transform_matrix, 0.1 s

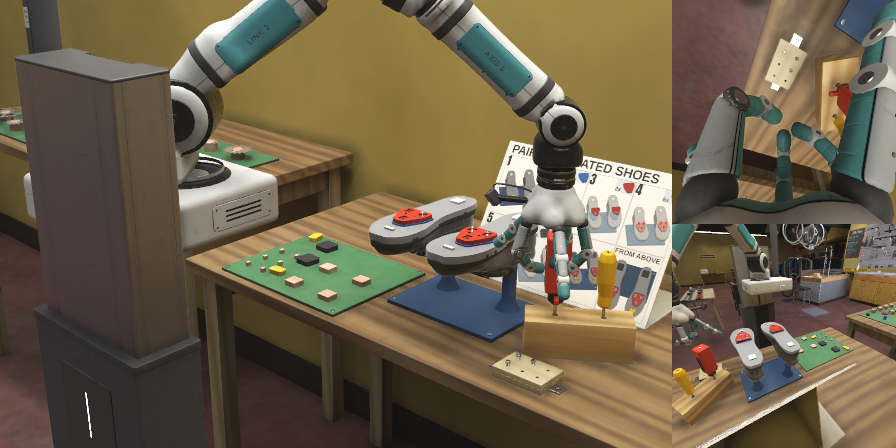R 445 -447 197, 0 1 -100, 88 -48 0, 17, tips 0 -17 132, 112 -36 130, 10 14 132, -10 13 132, -112 -37 129. Base. Camera -801 -1197 809, 66 66 -35, 70 -71 -2
matrix: 0.483 0.875 0.000 0.445 0.875 -0.483 0.007 -0.447 0.007 -0.003 -1.000 0.197; gripper: 0.017; thumb: 0.000 -0.017 0.132; index: 0.112 -0.036 0.130; middle: 0.010 0.014 0.132; ring: -0.010 0.013 0.132; little: -0.112 -0.037 0.129
base: 0.000 0.000 0.000

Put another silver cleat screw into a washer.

matrix: 0.621 0.784 -0.001 0.448 0.784 -0.621 -0.001 -0.440 -0.001 0.000 -1.000 0.149; index: 0.113 -0.037 0.129; ring: -0.009 0.013 0.132; little: -0.113 -0.036 0.129
